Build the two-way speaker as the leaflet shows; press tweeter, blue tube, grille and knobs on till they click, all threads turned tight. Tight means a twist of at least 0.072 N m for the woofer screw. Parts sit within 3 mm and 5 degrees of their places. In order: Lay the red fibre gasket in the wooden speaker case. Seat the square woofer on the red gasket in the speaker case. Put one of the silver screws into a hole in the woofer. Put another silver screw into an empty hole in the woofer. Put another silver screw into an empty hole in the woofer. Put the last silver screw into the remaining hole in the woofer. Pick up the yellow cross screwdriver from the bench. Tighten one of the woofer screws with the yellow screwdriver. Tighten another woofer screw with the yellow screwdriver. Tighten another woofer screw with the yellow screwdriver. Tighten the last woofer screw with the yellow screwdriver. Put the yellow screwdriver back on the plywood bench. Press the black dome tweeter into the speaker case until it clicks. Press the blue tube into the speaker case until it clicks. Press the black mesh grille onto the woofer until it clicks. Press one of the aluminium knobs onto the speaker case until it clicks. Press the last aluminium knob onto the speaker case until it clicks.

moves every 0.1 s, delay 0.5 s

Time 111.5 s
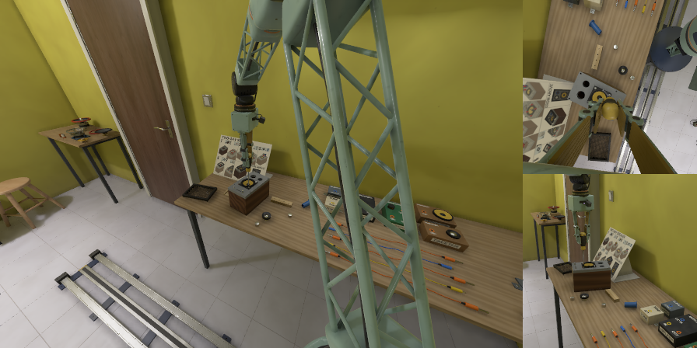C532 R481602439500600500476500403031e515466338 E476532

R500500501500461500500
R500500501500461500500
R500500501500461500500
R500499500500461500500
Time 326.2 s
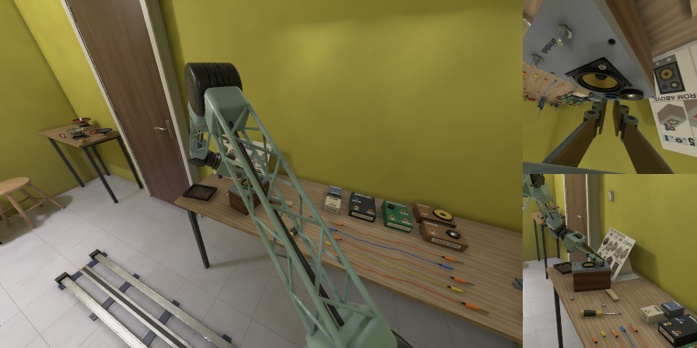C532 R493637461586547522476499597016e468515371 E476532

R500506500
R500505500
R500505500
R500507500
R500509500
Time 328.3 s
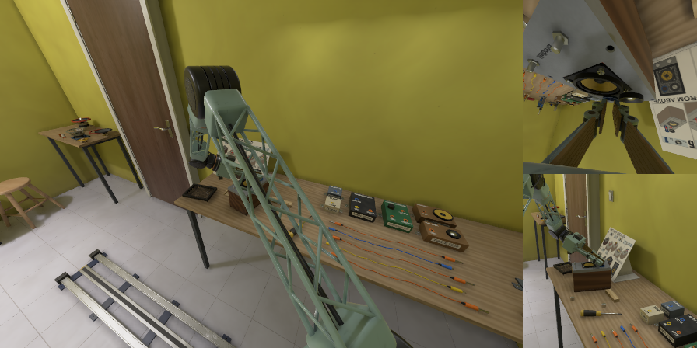C532 R493638461586546523475499597016e467516372 E476532

R437497508503514529540
R436508507503512528540
R437521508502509524540
R440527507501506521540
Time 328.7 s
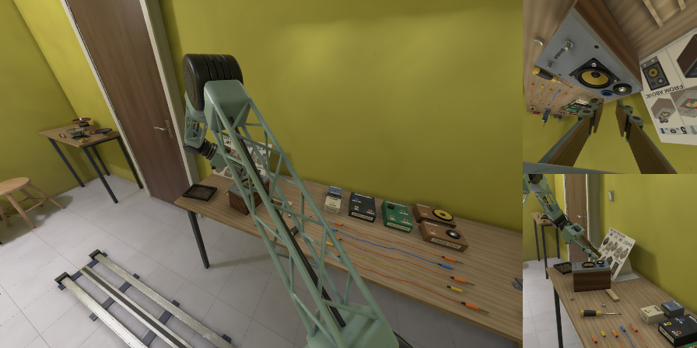C532 R482629462578560516486492599039e469511369 E476532

R441534507500504519540
R444537506500502518531
R445539505500501517500
R447539504499501517500
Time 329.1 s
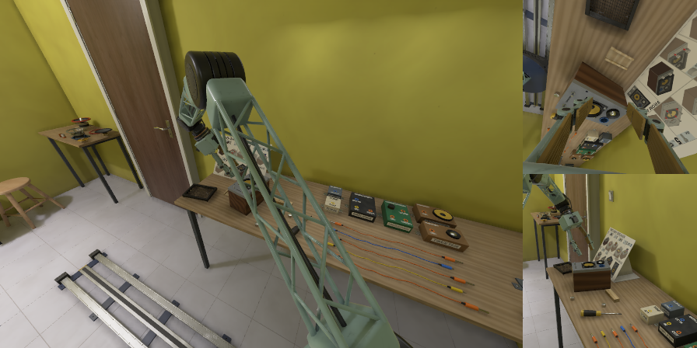C532 R454630466551586506510487599094e470510369 E476533

R447540505499502517500
R448540504499503516500
R455534503500503515500
R465527502500503512500
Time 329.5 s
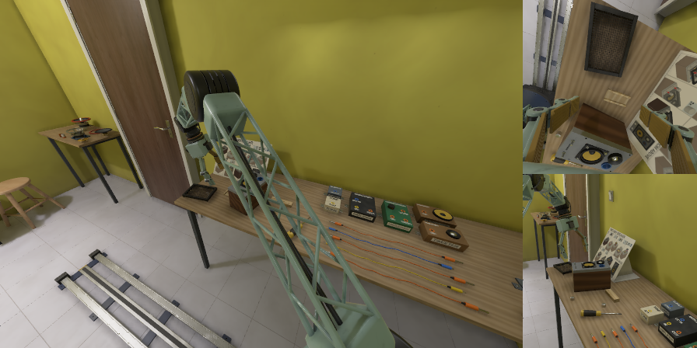C532 R429644468529596503518491598146e466519373 E476532

R480515501500502509500
hold
R499500500
hold
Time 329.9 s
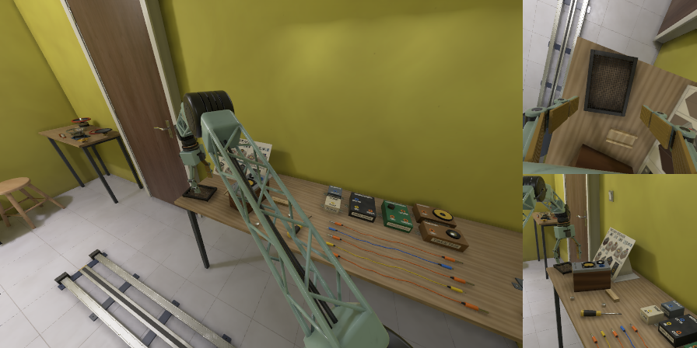C532 R406661470510600500524497597146e460531378 E476532

hold
hold
R500510500
R500519500
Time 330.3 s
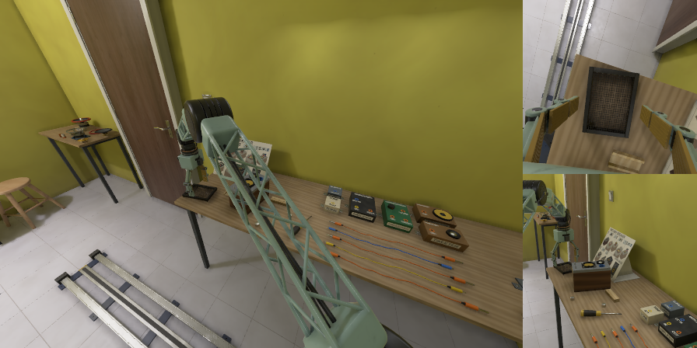C532 R399666471501600500526500597146e459536381 E476532

R500523500
R500518500
R499510500
R500503500500500500470
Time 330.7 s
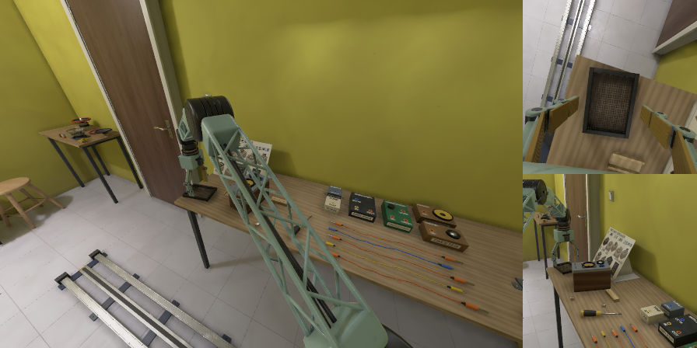C532 R399666471500600500526500597146e460535380 E476532

R500497500
R500496500
R500497500
hold
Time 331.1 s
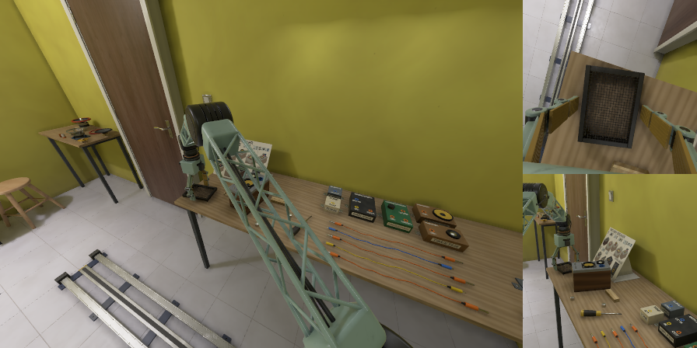C532 R399675471500600500526500597146e459540382 E476532

hold
R500489500
R503477499500498500500
R517466497500488498500
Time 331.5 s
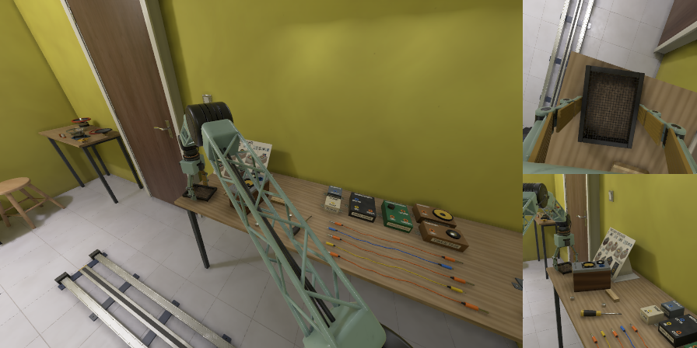C532 R399674471500600500526500597127e459540382 E476532

R533461495499477496500
R542457494498472495500
R544457494497470495500
R542459494497469494500
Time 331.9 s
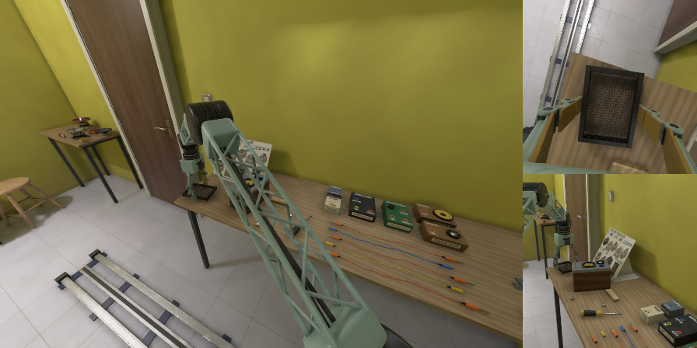C532 R399671471500600500526500597127e459539382 E476532

R542461496498469494500
R541465497498469494500
R543470497497471496500
R548474496497477499500
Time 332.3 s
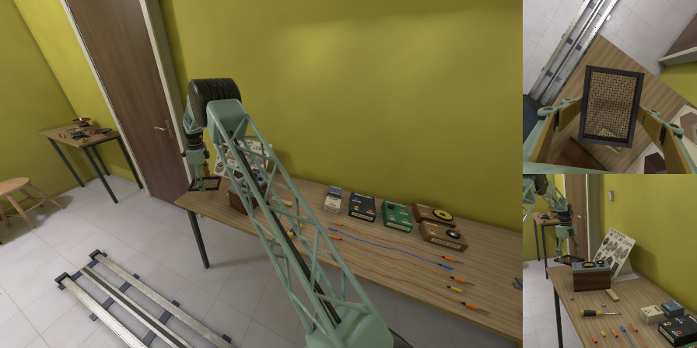C532 R413654469504600501490499600127e466523377 E476532

R555477495497484502500
R558483492497491504500
R559491488497494503500
R560500487498494501500
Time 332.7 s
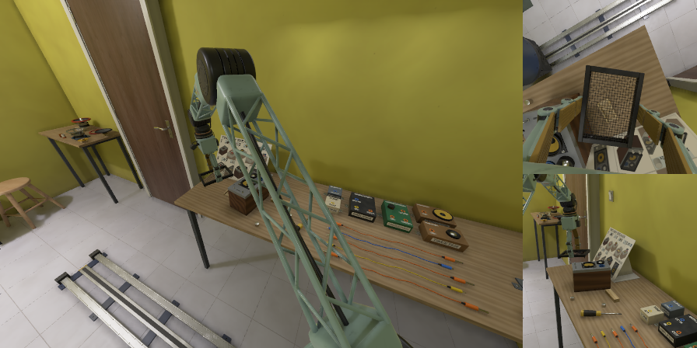C532 R432638467509600503445503583127e476508371 E476532

R558508487499494500500
R551514489499494501500
R541517491499495502500
R523516495
